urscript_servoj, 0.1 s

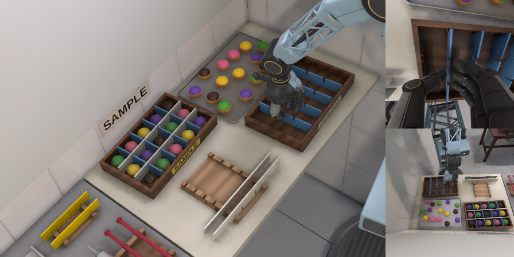R joints -8 15 -13 130 -8 35 99, 526 -70 74, -1 -14 -99, -13 -98 14, 13, tips 0 -19 176, 30 17 179, 0 17 178, -30 17 179. Torso joints 438. Base. Camera 39 1065 1508, 39 -51 -77, -87 -48 -13
servoj([-0.1410, 0.2638, -0.2341, 2.2697, -0.1333, 0.6187, 1.7284])
rq_move(233)
set_thumb([0.000, -0.019, 0.176])
set_index([0.030, 0.017, 0.179])
set_middle([0.000, 0.017, 0.178])
set_ring([-0.030, 0.017, 0.179])
set_torso([0.438])
set_base([0.000, 0.000, 0.0000])

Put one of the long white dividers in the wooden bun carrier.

servoj([-0.0784, 0.2261, -0.2059, 2.2493, -0.0417, 0.6734, 1.6138])
set_index([0.030, 0.017, 0.178])
set_middle([0.000, 0.016, 0.178])
